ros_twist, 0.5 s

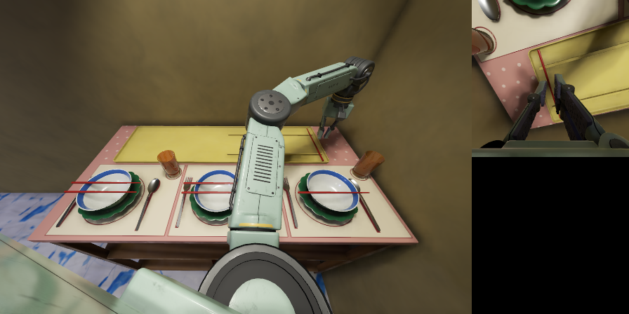R 853 -142 113, -1 0 -100, -6 100 0, 14. Base. Head 20 47. Camera 231 27 534, 64 23 -73, 34 -94 0

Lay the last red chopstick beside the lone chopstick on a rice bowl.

twist: {linear: {x: 0.097, y: 0.017, z: -0.089}, angular: {x: 0.00, y: 0.01, z: 0.49}}
gripper: {position: 0.014}
cmd_vel: {linear: {x: 0.000, y: 0.000}, angular: {z: 0.000}}
head: {pan: 0.00, tilt: 0.00}
